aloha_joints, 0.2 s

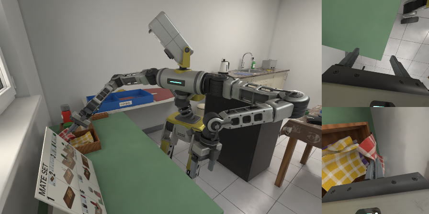R joints 57 75 -80 94 -147 39 -21, 534 -483 116, 69 -24 -68, 64 -22 73, 3. L joints 81 78 -96 127 75 -72 -59, 351 296 137, 13 -5 -99, -93 33 -14, 90. Torso joints 423. Base. Camera 833 481 592, -73 -59 -35, -63 78 -1
[1.412, 1.368, -1.679, 2.221, 1.314, -1.261, -1.022, 0.81, 0.993, 1.310, -1.397, 1.633, -2.573, 0.676, -0.369, 0.02, 0.423, 0.000, 0.000, 0.000]

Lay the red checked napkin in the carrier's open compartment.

[1.412, 1.368, -1.679, 2.221, 1.314, -1.261, -1.022, 0.81, 0.972, 1.340, -1.403, 1.684, -2.563, 0.688, -0.354, 0.04, 0.423, 0.000, 0.000, 0.000]
